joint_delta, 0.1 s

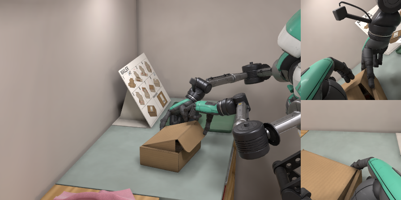R joints 71 57 -67 110 61 -47 80, 567 -95 74, -1 66 -75, 98 -15 -15, 96, tips 18 -13 123, 23 107 124, 7 106 125, -10 40 66, -22 39 60. L joints 84 34 -89 129 4 -78 83, 497 -43 122, 50 -17 -85, -81 26 -53, 71, tips 12 14 121, 21 -73 125, 7 -71 124, -10 -40 63, -21 -39 57. Torso joints 178. Base. Camera 455 1573 736, 12 -94 -31, -99 -13 -1

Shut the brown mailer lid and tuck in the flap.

R497499498502490503504499t494502500i500500500m500500500r500500500l500500500 L507498511495514502492485t503483504i501501500m500500500r500500500l500500500 B500500500
